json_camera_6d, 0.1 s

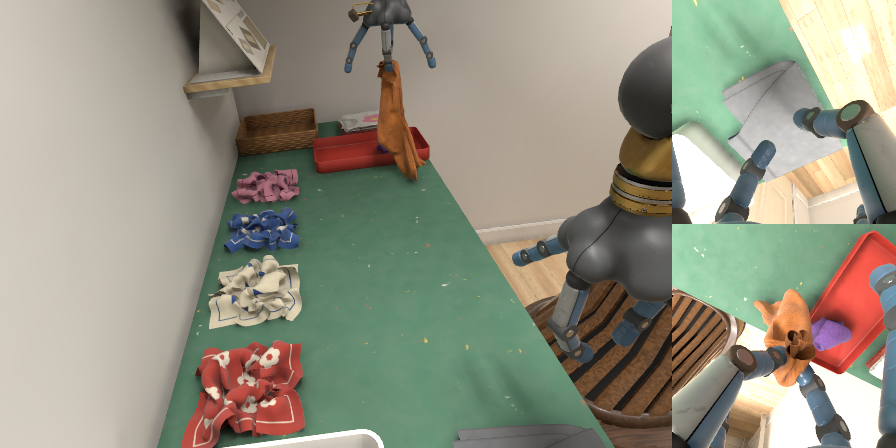R 148 -440 1239, 10 85 52, 19 -53 82, 1, tips 0 -5 178, 116 0 177, 6 15 177, -116 0 177. L 301 131 502, 10 85 52, 94 -25 21, 35, tips 0 27 179, 146 0 157, 0 -27 179, -146 0 158. Base. Camera 644, -10 -84 -52
{"right": {"position": [0.148, -0.440, 1.239], "rotation": [-0.976, -0.018, 0.218, 0.194, -0.532, 0.824], "gripper": 0.001, "thumb": [0.000, -0.005, 0.178], "index": [0.116, 0.000, 0.177], "middle": [0.006, 0.015, 0.177], "ring": [-0.116, 0.000, 0.177]}, "left": {"position": [0.301, 0.131, 0.502], "rotation": [-0.311, -0.474, 0.824, 0.945, -0.248, 0.214], "gripper": 0.035, "thumb": [0.000, 0.027, 0.179], "index": [0.146, 0.000, 0.157], "middle": [0.000, -0.027, 0.179], "ring": [-0.146, 0.000, 0.158]}, "base": [0.000, 0.000, 0.000]}

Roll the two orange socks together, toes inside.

{"right": {"position": [0.148, -0.440, 1.239], "rotation": [-0.976, -0.017, 0.219, 0.194, -0.532, 0.824], "gripper": 0.000, "thumb": [0.000, 0.013, 0.165], "index": [0.115, 0.000, 0.177], "middle": [0.000, -0.010, 0.160], "ring": [-0.116, 0.000, 0.177]}, "left": {"position": [0.301, 0.131, 0.502], "rotation": [-0.311, -0.474, 0.824, 0.945, -0.248, 0.214], "gripper": 0.035, "thumb": [0.000, 0.027, 0.179], "index": [0.146, 0.000, 0.158], "middle": [0.000, -0.027, 0.179], "ring": [-0.146, 0.000, 0.158]}, "base": [0.000, 0.000, 0.000]}
